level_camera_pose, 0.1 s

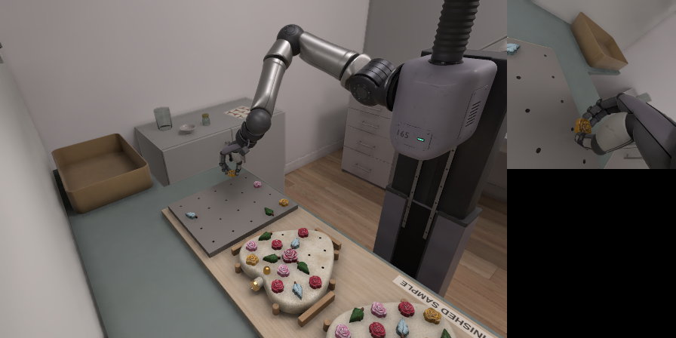R -91 480 808, 0 100 0, -88 0 48, 19, tips 13 23 104, 20 56 105, 5 54 105, -9 36 47. Base. Camera 569, -2 51 86, 100 5 0
R477620452500600500412500548019t500500500i500500500m500500500r500500500 B500500500

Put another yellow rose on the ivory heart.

R482618446500600500404500528004t501508498i499496499m500495499
